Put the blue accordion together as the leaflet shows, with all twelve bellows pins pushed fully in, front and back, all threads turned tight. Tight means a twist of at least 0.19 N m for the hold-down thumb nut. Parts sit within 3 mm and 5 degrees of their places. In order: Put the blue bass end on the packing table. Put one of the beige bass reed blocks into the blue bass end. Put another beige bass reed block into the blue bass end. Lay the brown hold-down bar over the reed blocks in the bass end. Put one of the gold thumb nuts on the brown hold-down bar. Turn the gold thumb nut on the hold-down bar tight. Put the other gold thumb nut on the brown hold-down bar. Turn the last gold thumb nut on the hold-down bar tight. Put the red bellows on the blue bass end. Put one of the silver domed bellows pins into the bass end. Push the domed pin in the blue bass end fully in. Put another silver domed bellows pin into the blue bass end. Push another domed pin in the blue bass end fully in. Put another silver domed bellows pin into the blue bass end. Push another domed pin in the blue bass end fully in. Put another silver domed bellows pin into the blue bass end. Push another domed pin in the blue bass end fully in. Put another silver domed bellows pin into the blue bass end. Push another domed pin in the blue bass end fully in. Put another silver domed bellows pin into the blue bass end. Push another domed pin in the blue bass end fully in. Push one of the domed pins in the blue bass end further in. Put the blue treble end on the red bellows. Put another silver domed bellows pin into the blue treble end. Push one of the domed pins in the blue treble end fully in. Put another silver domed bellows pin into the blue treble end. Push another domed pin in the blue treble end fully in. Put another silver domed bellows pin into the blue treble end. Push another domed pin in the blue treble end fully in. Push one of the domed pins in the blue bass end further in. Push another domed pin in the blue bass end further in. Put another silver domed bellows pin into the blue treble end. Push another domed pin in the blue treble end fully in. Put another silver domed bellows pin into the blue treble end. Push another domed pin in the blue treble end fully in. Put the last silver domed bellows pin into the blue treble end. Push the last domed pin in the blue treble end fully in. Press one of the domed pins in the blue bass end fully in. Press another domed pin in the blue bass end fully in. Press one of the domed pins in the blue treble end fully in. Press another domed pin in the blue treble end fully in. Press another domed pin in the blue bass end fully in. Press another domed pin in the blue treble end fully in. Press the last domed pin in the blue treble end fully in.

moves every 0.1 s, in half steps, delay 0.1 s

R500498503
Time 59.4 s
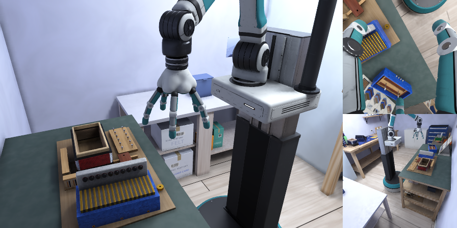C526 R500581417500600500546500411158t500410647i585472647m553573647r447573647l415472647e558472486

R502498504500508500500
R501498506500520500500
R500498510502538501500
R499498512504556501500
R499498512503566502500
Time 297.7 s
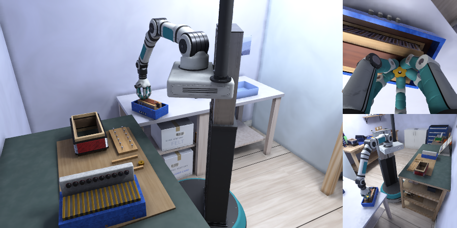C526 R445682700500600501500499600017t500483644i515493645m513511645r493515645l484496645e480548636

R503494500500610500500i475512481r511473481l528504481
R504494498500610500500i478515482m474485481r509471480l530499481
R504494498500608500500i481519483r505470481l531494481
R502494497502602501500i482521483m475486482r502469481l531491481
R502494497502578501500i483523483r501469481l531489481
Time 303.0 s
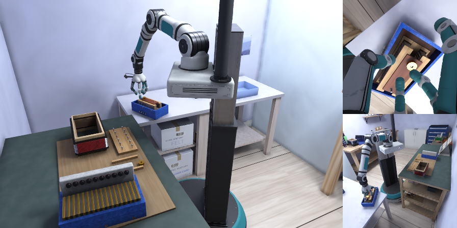C526 R436668692500600501589499545036t500474646i590471643m515522646r485521647l410471643e476534630

R445424402500480500500i512496492l488496492
R449428395499478502500i512496492l488496492
R454430392497478500500i511497492l489497492
R461434386498478499500l493498494
R467438381498478499500
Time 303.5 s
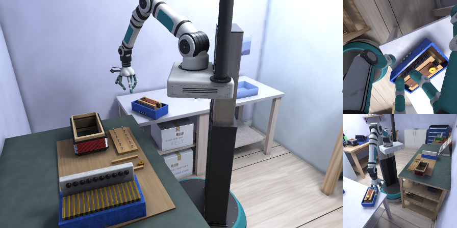C526 R421648666500600501579500562036t500474646i608465632m515522646r485521647l392465632e471512614

R474442378498478499500
R479446377497476500500
R486450375497476500500
R493454372498476499500
R499456370498474499500
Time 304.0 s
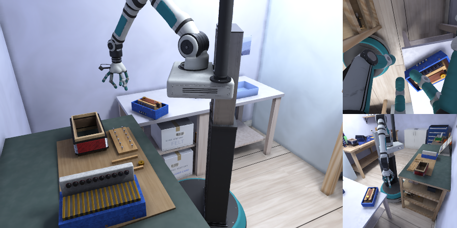C526 R413632630500600501562499578036t500474646i612464630m515522646r485521647l390465630e472493590

R507462370498472499500
R514466370497472500500
R519470369497472500500
R524474370498470499500
R529480369498468499500
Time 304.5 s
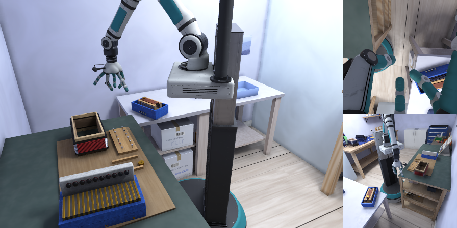C526 R415624598499600501543499590036t500474646i612464630m515522646r485521647l390465630e477484575

R535484371497468500500
R540490371497466500500
R543494374498464499500
R545498375498462499500
R546502376498460499500
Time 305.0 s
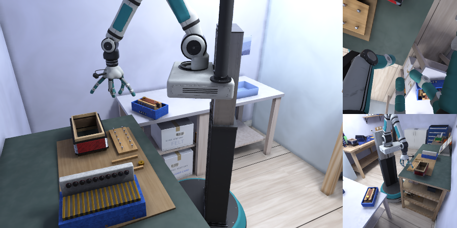C526 R424620563500600501513499599036t500474646i612464630m515522646r485521647l390465630e486477560

R548506374497458500500
R549512375497458500500
R548516377497458498500
R548520377497458498500
R548526377497458500500
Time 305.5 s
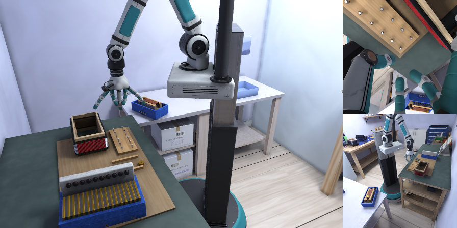C526 R437623527500600501471499596036t500474646i612464630m515522646r485521647l390465630e490476545

R547532379497458500500
R547536379497460498500
R547542382497462498500
R551548384497464500500
R553552388497466500500
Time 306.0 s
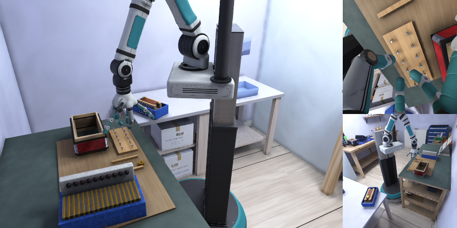C526 R449633494500600501439499579036t500474646i612464630m515522646r485521647l390465630e488483525

R556554393498466499500
R559558397498468499500
R553552415498474499500
R540540440497482498500
R524524466496490499500
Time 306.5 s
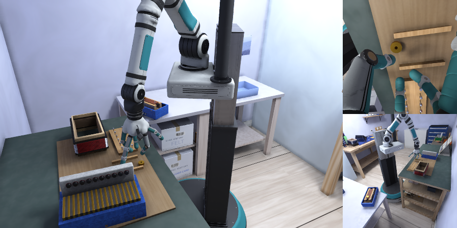C526 R463647468500600501420499559036t500474646i612464630m515522646r485521647l390465630e489495506

R511510488497496500500
hold
hold
hold
hold
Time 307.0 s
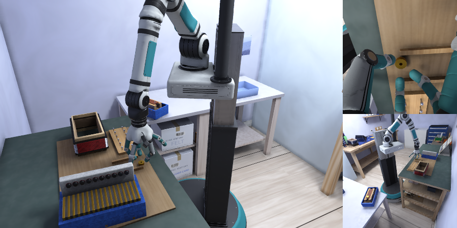C526 R465649465500600500418500557036t500474646i612464630m515522646r485521647l390465630e490496505

R499500502
R498500503
hold
hold
R502500501
R500512503
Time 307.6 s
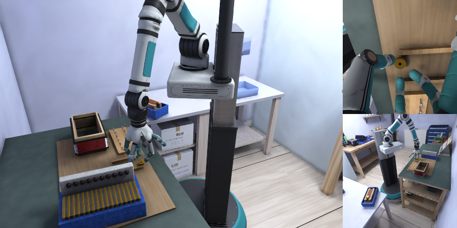C526 R465650465500600500418500557036t500474646i612464630m515522646r485521647l390465630e489496505

R499524504
R499528504
R500524503
R500514503
hold
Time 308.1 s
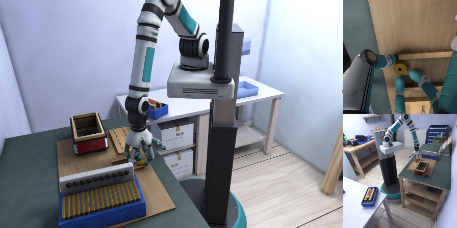C526 R465655466500600500418500557036t500474646i612464630m515522646r485521647l390465630e487500502

R502498501
hold
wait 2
Rt500509501m497495501r503495501
hold
Rt500508500
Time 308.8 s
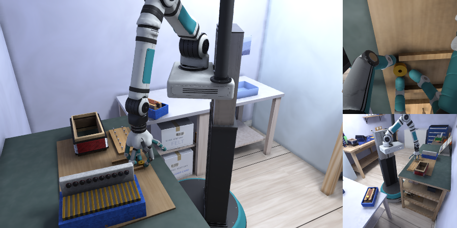C526 R465656466500600500418500557031t500478647i612464630m515520647r486520647l390465630e487500501

Rt500504499m496495500r503495500
Rm496495500r503495500
Rm496495499r503494500
Rt500503499m495493497r504493498
Rt500504499m494492496
